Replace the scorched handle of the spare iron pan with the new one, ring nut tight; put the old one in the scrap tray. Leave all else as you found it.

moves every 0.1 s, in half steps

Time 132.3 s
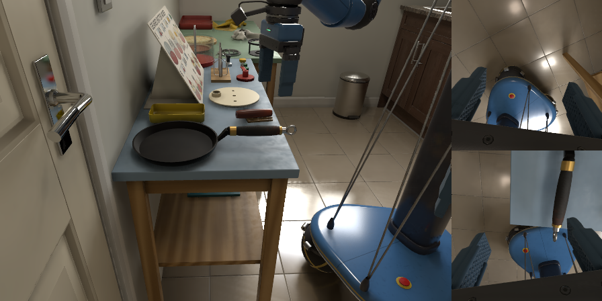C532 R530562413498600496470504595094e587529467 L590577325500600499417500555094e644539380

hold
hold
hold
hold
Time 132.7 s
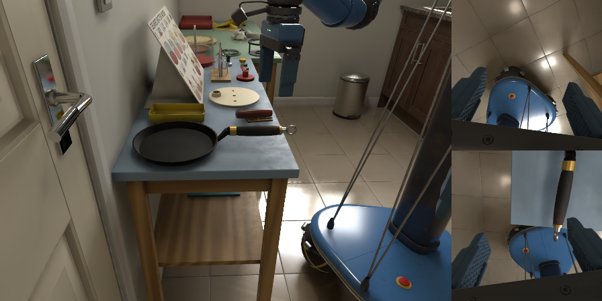C532 R531562412498600496470503595094e587529467 L590578323500600500417500555094e644539380

hold
hold
L500498503
R502498506497502503500 L498500507498502504500
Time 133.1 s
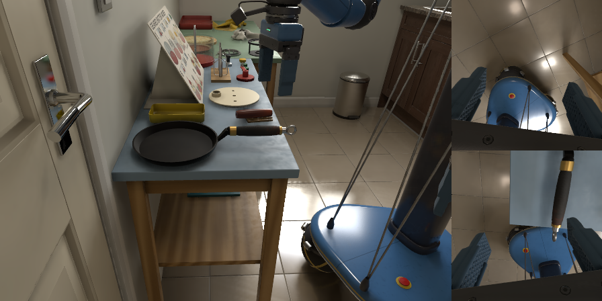C532 R531562413497600495471504596094e587529467 L590577325499600499417500555094e644539380

R503494513492504506500 L494502518496504508500
R505490527487510513500 L490500537493508514500
R506488545483514517500 L485498557490512519500
R508484556478516521500 L481498571485514523500
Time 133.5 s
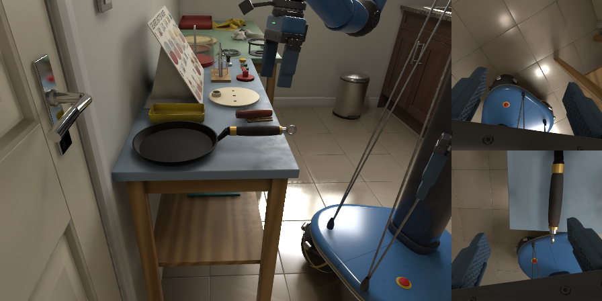C532 R531561418488598487476510597094e593535475 L587578332490599495420495560094e649542387

R509482558477516522500 L477500579485516526500
R508482556477516522500 L477500579486518527500
R506482555475516520500 L476500575486518527500
R506482555477516522500 L476500575486516527500
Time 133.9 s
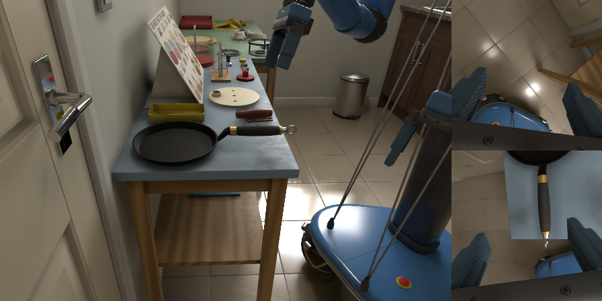C532 R533556431470591472486525596094e607542489 L582578349469594486431488571094e663545401

R508482556477518522500 L478498576486516527500
R509480558477518522500 L477496579485516528500
R507480559475518523500 L477496579485518528500
R507480559475518523500 L477498579486518527500
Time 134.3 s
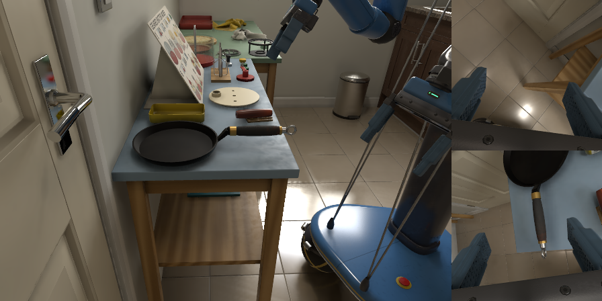C532 R535552444451578461493541591094e624545502 L577577366449584481443484581094e679544408

R507480559477516522500 L477498579486516527500
R506480555478516521500 L477498579486516527500
R506482547480514519500 L477498579485518528500
R505486535486510514500 L477496579485518528500
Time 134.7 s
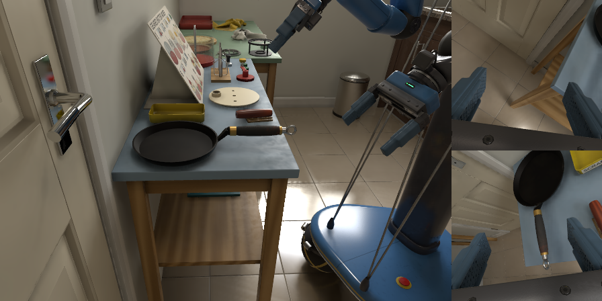C532 R536547457434560456496556583094e643543509 L571576386428567479459484590094e692541406

R504492523492508509500 L477496579486516527500
R501496510 L477498579486516527500
L477496582486518527500
L478496583486518527500
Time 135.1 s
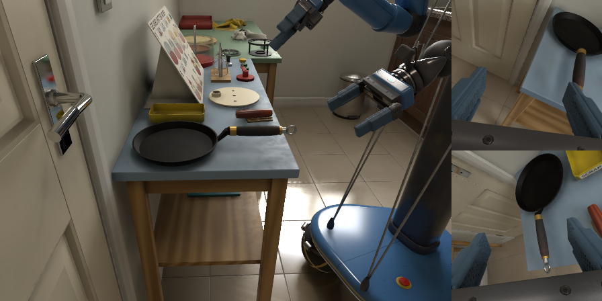C532 R537546459431557456496558581094e647542510 L566575404414548483474488596094e695540397

L480496582486518527500
L480494582485518526500
L480494582485518526500
L483494577488516526500
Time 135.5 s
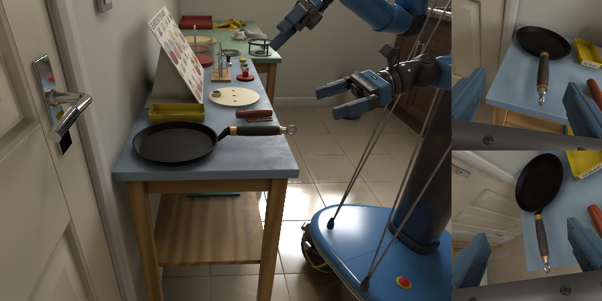C532 R537547459431557456496558582094e647542511 L562574422405528490489495599094e688541391

L485494567488514523500
L489496549490510516500
R500500500 L493498529495506509500
L497498513
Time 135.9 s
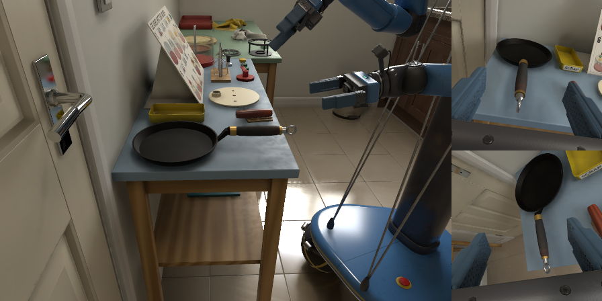C532 R536547459431557456496558582094e647542511 L560574431402518495495500600094e682543391

hold
hold
hold
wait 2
L500500497
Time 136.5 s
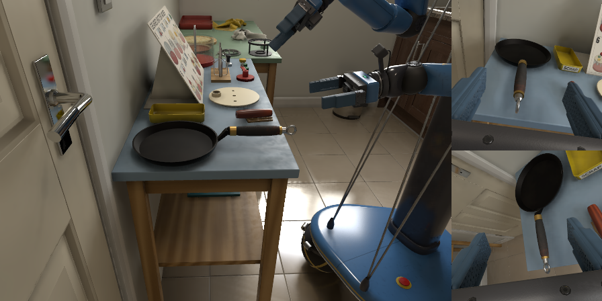C532 R537547459431557456496558582094e647542510 L560573431402518495495500600094e682543391

hold
hold
hold
R500504500 L500504500
R500516500e502516499 L500516500e500518500
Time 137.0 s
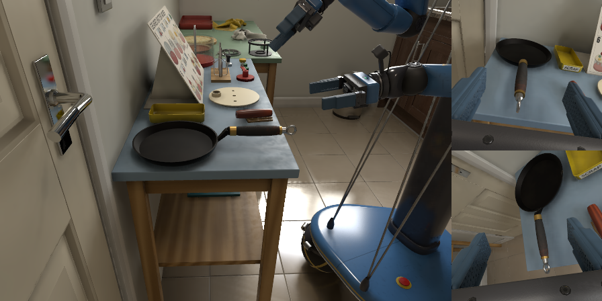C532 R537547459431557456496558582094e647542511 L560574431402518495495500600094e682543391

R500534500e500534500 L500532500e500534500
R500546500e503542500 L500546500e500542500
R500548500e504540502 L500550500e498542501
R500546500e503540500 L500544500e498540501
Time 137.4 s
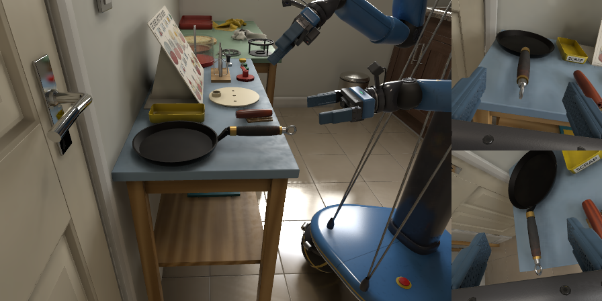C532 R537558459431557456496558582094e648550511 L560585431402518495495500600094e682551392

R500540500e500540500 L500538500e500540500
R500534500e499540498 L500534500e502540499
R500524500e496540498 L500526500e503538497
hold
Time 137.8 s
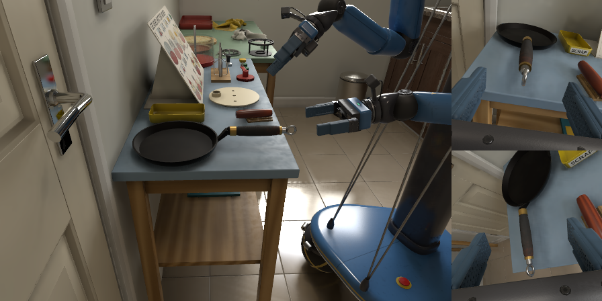C532 R537564459431557456496558582094e647559511 L560591431402518495495500600094e682560392

hold
hold
hold
hold
L493504501499500506460
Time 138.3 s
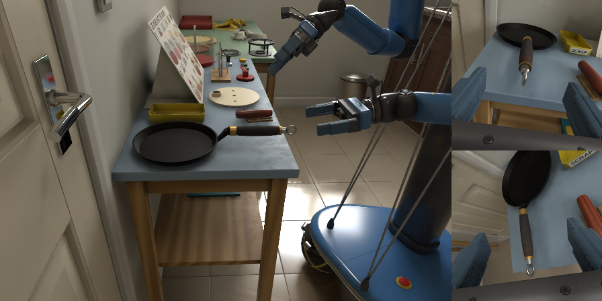C532 R537564459431557456496558582094e647559510 L560591431402518495495500600094e682560391

L483510498501500510460
L469518497500500516460
L456526497499500521500
L453524500500502518460
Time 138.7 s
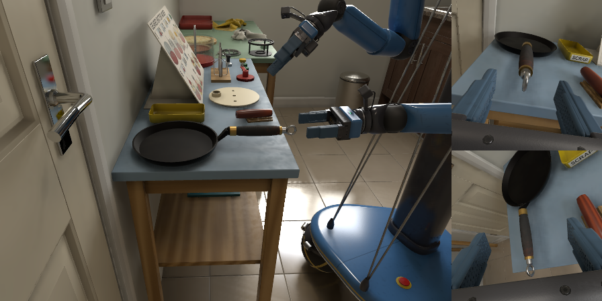C532 R537564459431557456496558582094e647559510 L553595430400506495495500600064e676561396

L457518499499502511472
L466510500499500506500
L475504498
L487502497
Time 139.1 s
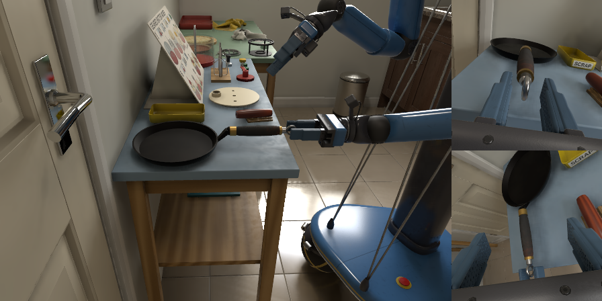C532 R536564459431557456496558582094e647559510 L545597430400500496496500600036e668562401

hold
hold
L500498500500500500464
hold
L500500500
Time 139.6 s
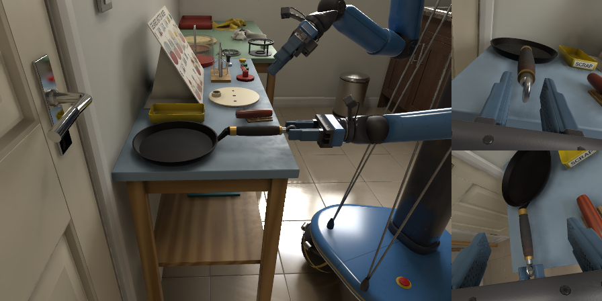C532 R536564459431557456496558582094e647559510 L545597430400500496496500600032e668562401

hold
hold
hold
L500500500508500501500
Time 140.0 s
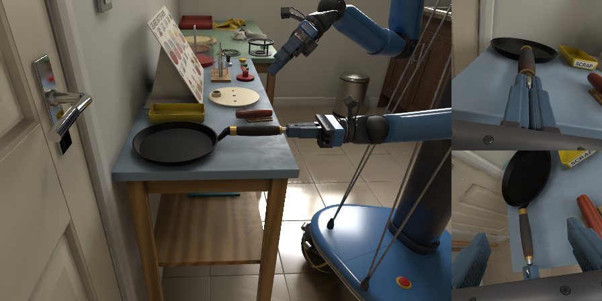C532 R536564459431557456496558582094e647559510 L545598430400500496496500600006e668562401

L500500500547500503500
L500500500586500504500
L500500500605502504500
L500500500610502504500
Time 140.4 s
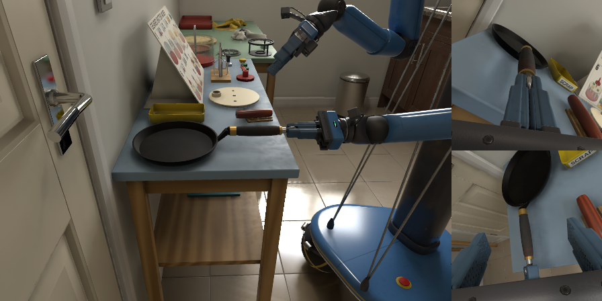C532 R537564459431557456496558582094e647559510 L545598430400500496497448585006e668562401

L500500500610500504500
L500500500609500503500
L500500500609500503500
L500500500610500504500
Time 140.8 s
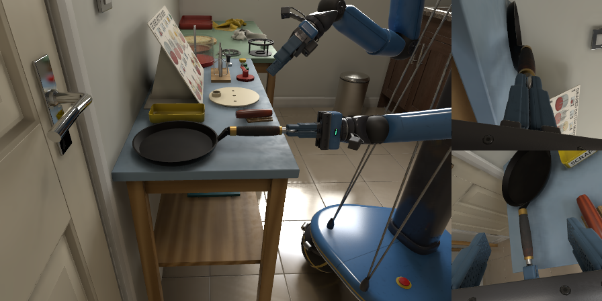C532 R537564459431557456496558582094e647559510 L545597430400500496499404529006e668562401

L500500500610500504500
L500500500608500504500
L500502500608502504500
L498502501610502504500
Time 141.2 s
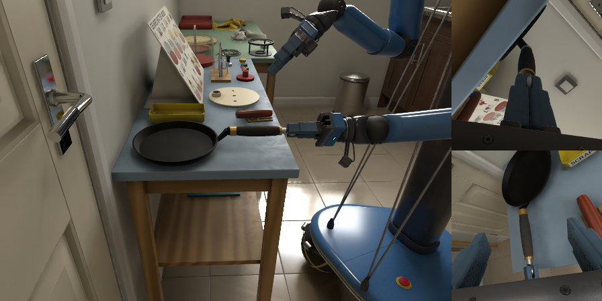C532 R537564459431557456496558582094e647559510 L545597430400499496503420440006e668562401

L498500501609500503500
L498500501606500503532
L500502500588502502500
L500502500559502503500
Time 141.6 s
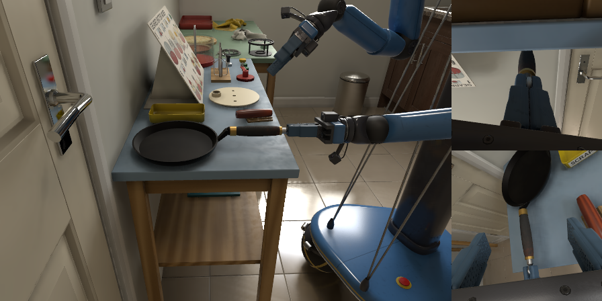C532 R537564459431557456496558582094e647559510 L545597430400500496505484401006e668562401

L500502500510500499500
L498498501462500498500
L500498500424500496500
L500498500401500497500
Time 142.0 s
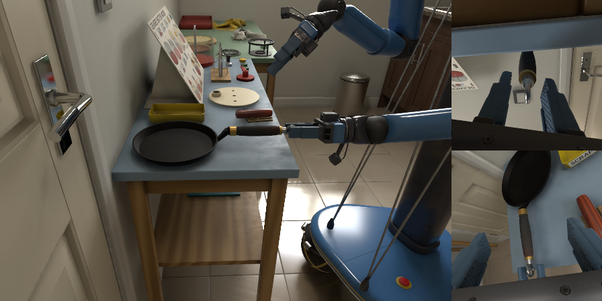C532 R536564459431557456496558582094e647559510 L545598430400500496504464407038e668562401

L500500500392500496500
L500500500392500496500
L500500500392500496500
L500500500390500496500
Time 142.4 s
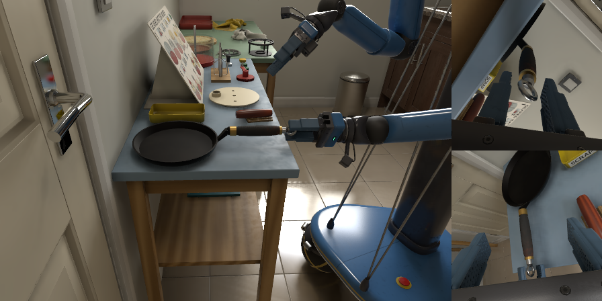C532 R536564459431557456496558582094e647559510 L545598430400500496502412453038e668562401

L500500500390500496500
L500498500391500497500
L500498500391500497500
L500500500391498497500
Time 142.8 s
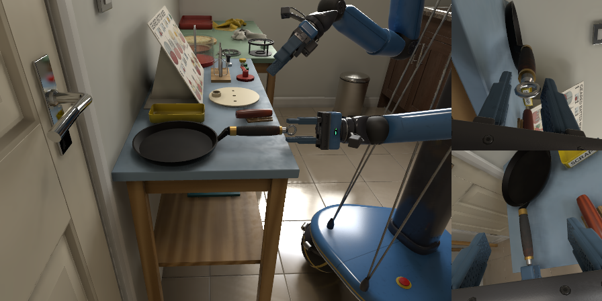C532 R537564459431557456496558582094e647559510 L545598430400500496499410544038e668562401

L500500500392498496500
L500500500391500494462
L500500500390500496500
L500498500398500496500
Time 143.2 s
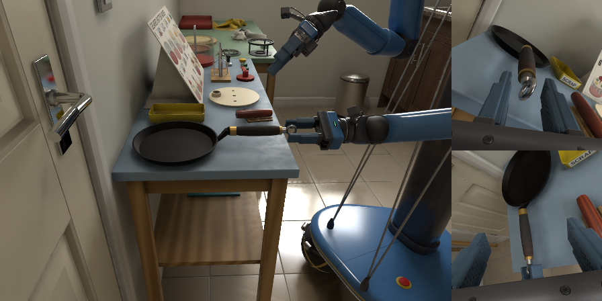C532 R536564459431557456496558582094e647559510 L545598430400500496496473596038e668562401

L501498502438500497500
L501500502479500499500
hold
hold
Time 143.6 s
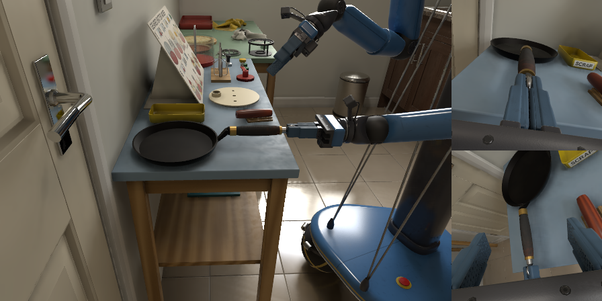C532 R537564459431557456496558582094e647559510 L545598430400500496496500600006e668562401

hold
hold
hold
hold
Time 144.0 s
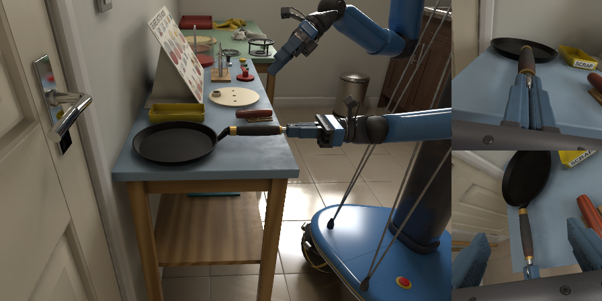C532 R537564459431557456496558582094e647559510 L545598430400500495495500600006e668562401

L500500500508502501500
L500500500547502503500
L500500500586500504500
L500498500605500504500
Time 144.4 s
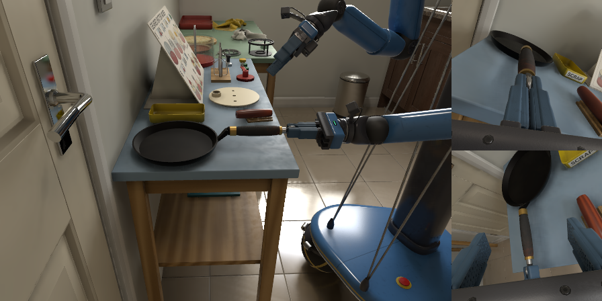C532 R537564459431557456496558582094e647559510 L545598430400500496496466594006e668562401

L500500500609500503500
L500500500610502504500
L500500500610502504500
L500500500609500503500
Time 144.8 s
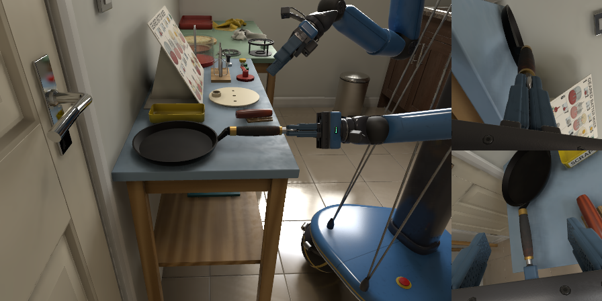C532 R537564459431557456496558582094e647559510 L545598430400500496498412547006e668562401

L500500500609500503500
L500502500608500504500
L500502500608502504500
L500500500610502504500
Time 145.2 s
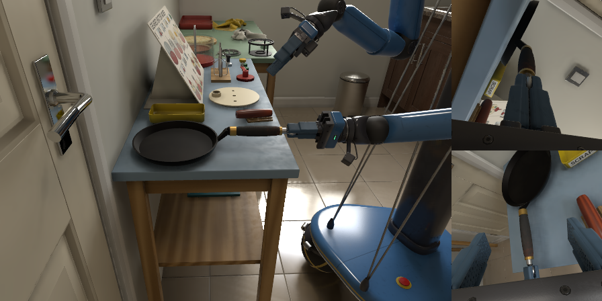C532 R537564459431557456496558582094e647559510 L545598430400499496502405468006e668562401

L500500500612502503500
L498500501609500503500
L498500501605500504532
L500502500588502502500
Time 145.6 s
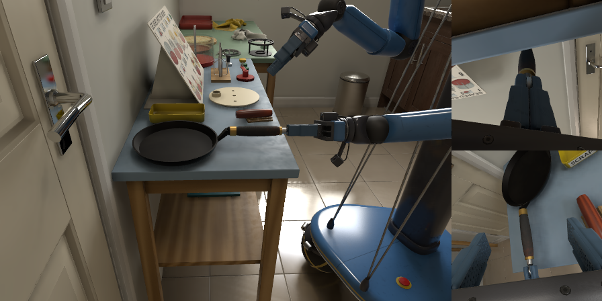C532 R537564459431557456496558582094e647559510 L545597430400500495505470405006e668562401

L500500500561502501500
L500500500510500499500
L498500501460500499500
L498500501424500496500
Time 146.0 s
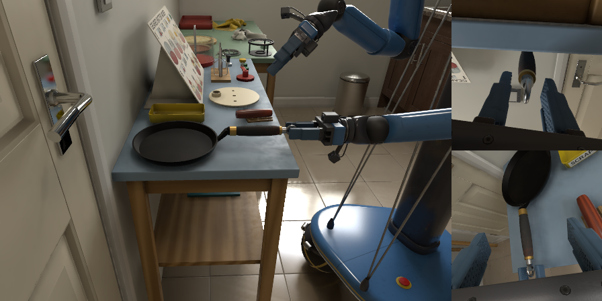C532 R536564459431557456496558582094e647559510 L545598430400500496504481402038e668562401

L500498500401500497500
L503498500392500496500
L502500499392500496500
L500500500392500496500
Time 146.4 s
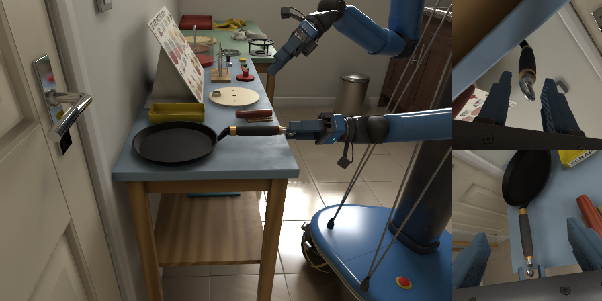C532 R536564459431557456496558582094e647559510 L545597430400500496502417444038e668562401

L500500500390500496500
L498500501390500496500
L500500500391500497500
L500498500391500497500
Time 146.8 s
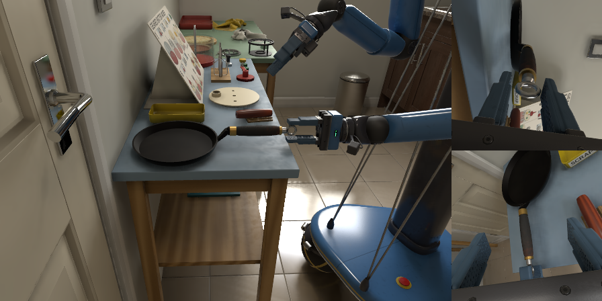C532 R536564459431557456496558582094e647559510 L545598430400500496499401514038e668562401

L500500500391498497500
L500500500392500496500
L500500500392500496462
L500498500391500497500
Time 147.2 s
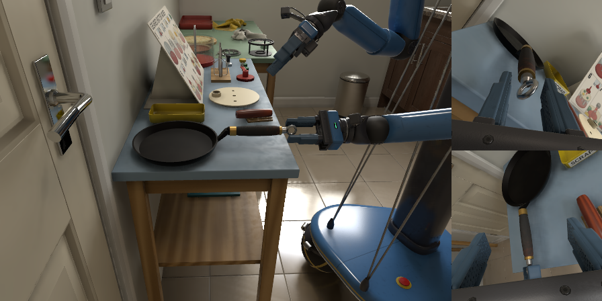C532 R536564459431557456496558582094e647559510 L545598430400500496496453588038e668562401

L500498500398500496500
L500500500438500497500
L500500500479500499500
hold
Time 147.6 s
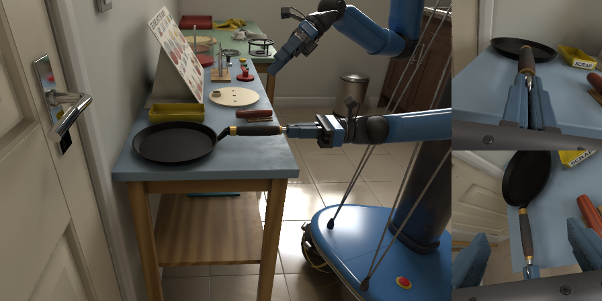C532 R537564459431557456496558582094e647559510 L545598430400500496496500600006e668562401

hold
hold
hold
L501498502547500503500
L501498502592500504500
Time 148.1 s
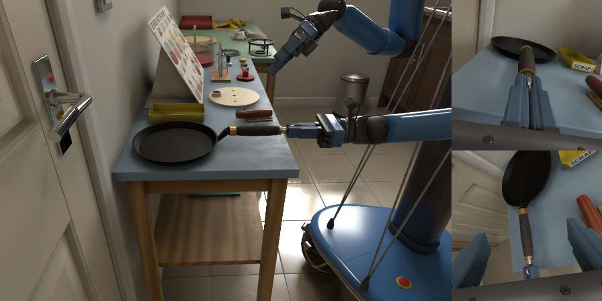C532 R536564459431557456496558582094e647559510 L545598430400500496496486599006e668562401

L500500500608500504500
L500500500609502503500
L500500500610502504500
L500500500609500503500
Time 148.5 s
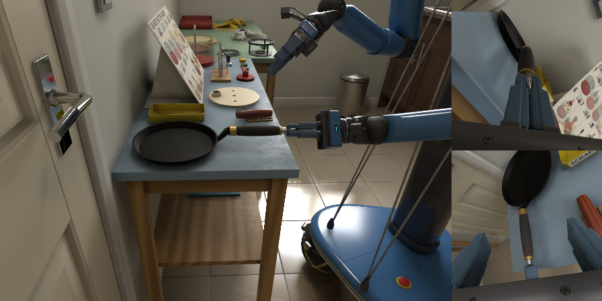C532 R537564459431557456496558582094e647559510 L545598430400500496498424565006e668562401

L500500500608500504500
L500500500610500504500
L500500500610502504500
L500500500609502503500
